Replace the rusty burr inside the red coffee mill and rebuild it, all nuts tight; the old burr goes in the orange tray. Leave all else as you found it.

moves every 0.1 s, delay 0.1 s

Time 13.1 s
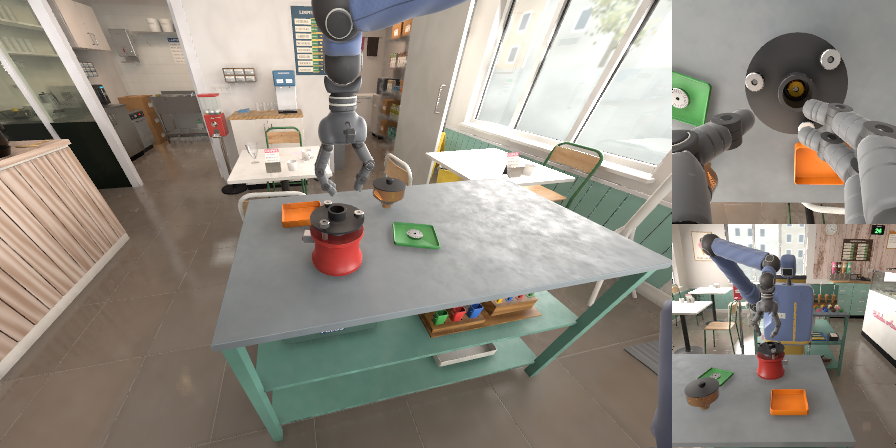C534 R501562382501600501401501488043t500460677i515527678m485525678e595457324

R495499494t500513500i500497500
R498499497t500501500i500498500
Rt500504498i500493498m500494498
Rt500502500i500499500m500499500
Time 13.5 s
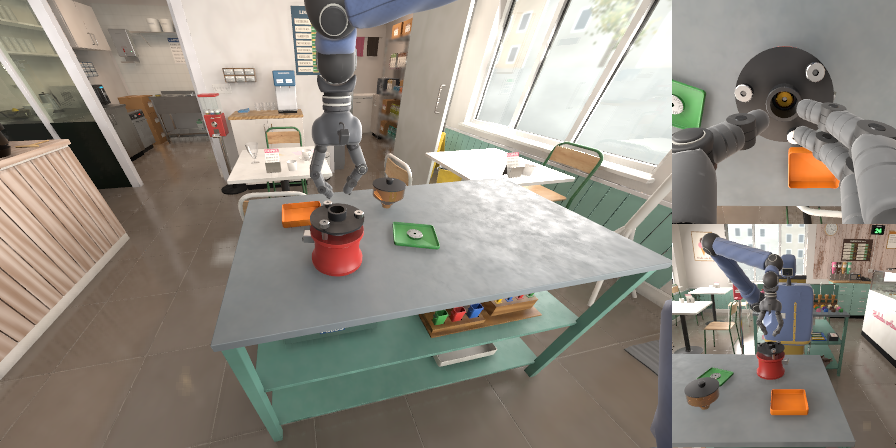C534 R499562378501600500401501488025t500474677i515522678m485521678e594457324

R498499500500502500500t500509498i500496499m500496499
R497501503500514500500t500513497i500494498m500494498
R495504508500527500500t500502501i500501501m500502501
R491508516500536501500i500503501e493514517
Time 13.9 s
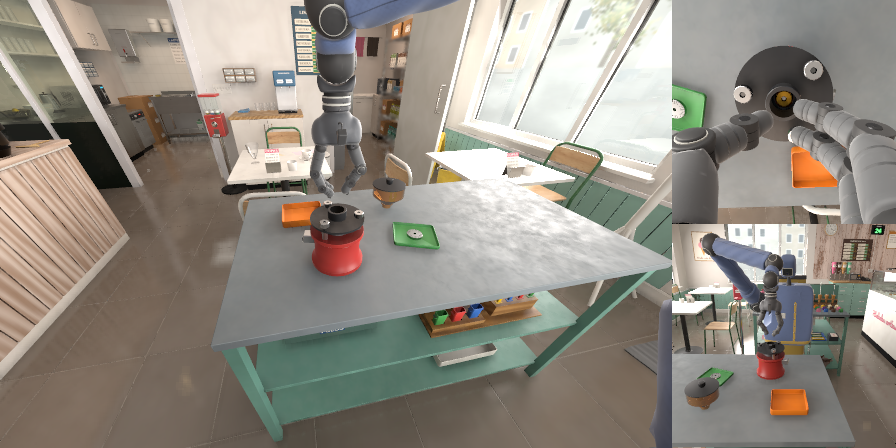C534 R498562379500600500400500497015t500480675i515518677m485517677e594458326

R488511521500542500500t500495502e489516520
R488512520500545500500e489518522
R490512517501543500500m500501500e491516518
R494509510501539500500e491504507
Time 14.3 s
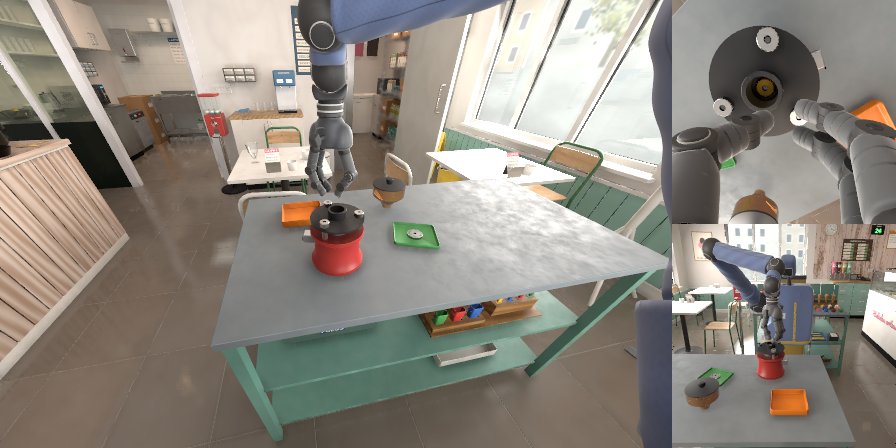C534 R494567388500600499417500556020t500478677i515520678m485520678e590464334

R497506504501532500500e495501503
R498501500501518500500e499503503
hold
hold
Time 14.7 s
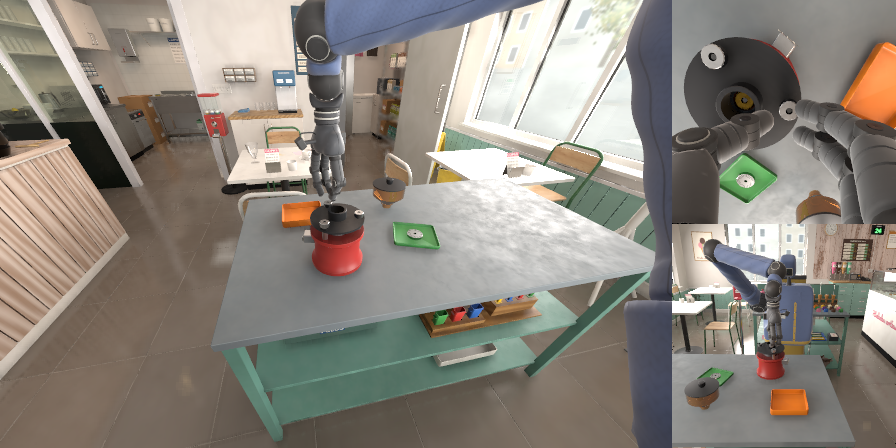C534 R493571391500600500450500587020t500478676i515520678m485521678e587466336

R499499499
R499500499t500503500i500497500m500497500
R498505499t500503499i500498499m500497499
R498509500t500503500i500497500m500497500
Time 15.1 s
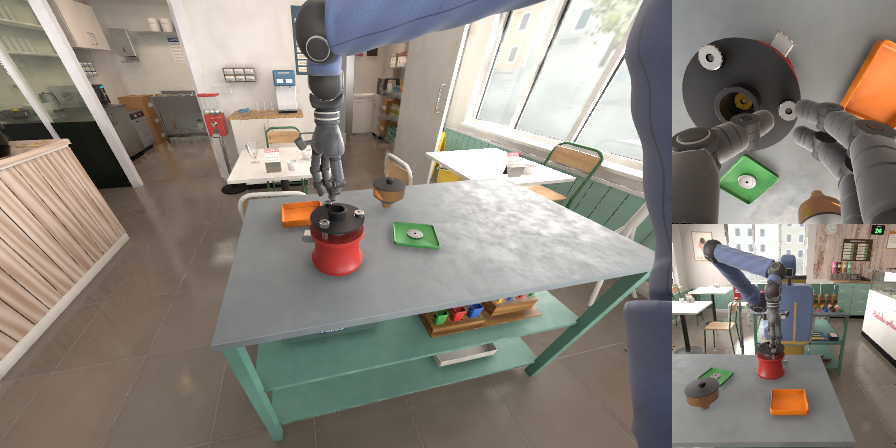C534 R493571391500600500452500588019t500478676i515520678m485520678e587466336

R498510500t500503499i500498499m500497499
R499509499t500502500i500498500m500497500
R499507498t500504500i500496500m500495500
R499504498t500503501
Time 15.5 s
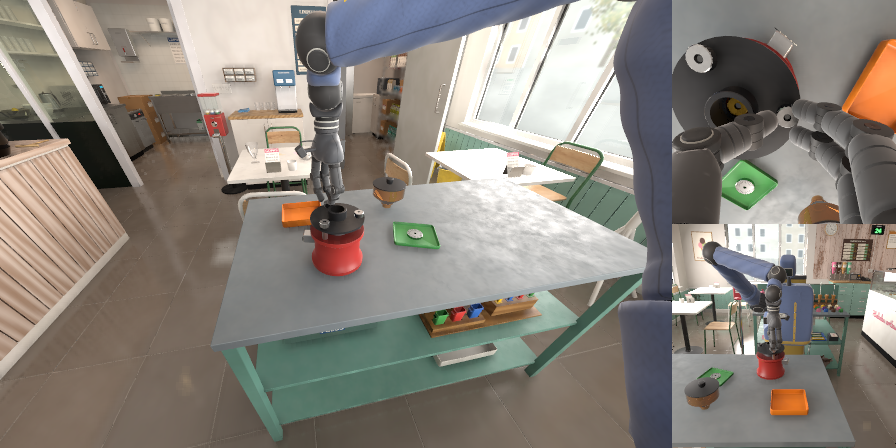C534 R492576391500600500452500588012t500482676i515517677m485516678e587468338

R499501499t500503501i500496501
Rt500501499i500500499m500499499
Rt500503498i500499499m500498499
hold
R499500498500497500500t500505499i500496499m500495499
